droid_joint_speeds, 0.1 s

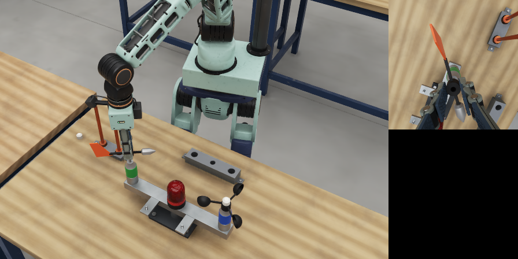R joints -12 32 -39 96 23 60 36, 513 -148 216, 0 0 -100, -94 -33 0, 25. Torso joints 428. Base. Camera 1316 259 1173, -68 -18 -71, -25 97 0

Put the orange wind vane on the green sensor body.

[0.02, 0.03, 0.02, 0.02, 0.02, -0.05, -0.03, 0.87, 0.000, 0.000, 0.000, 0.00]
